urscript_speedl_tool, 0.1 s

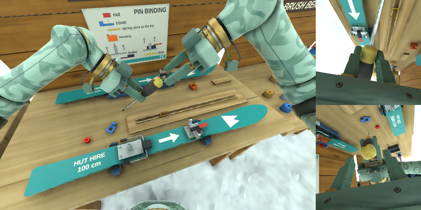R 32 196 288, -70 71 -1, 0 -1 -100, 52. L -54 275 287, 65 76 0, -1 1 100, 26. Base. Head 0 49. Camera 507, 0 75 66, 100 0 0

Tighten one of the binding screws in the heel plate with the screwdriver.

speedl(in_tool([0.000, 0.000, 0.000, 0.00, 0.00, 0.00]), a=5) # right
rq_move(134) # right
speedl(in_tool([0.000, 0.000, 0.000, 0.00, 0.00, 0.00]), a=5) # left
rq_move(255) # left
set_base([0.000, 0.000, 0.00])
set_head([0.00, 0.00])
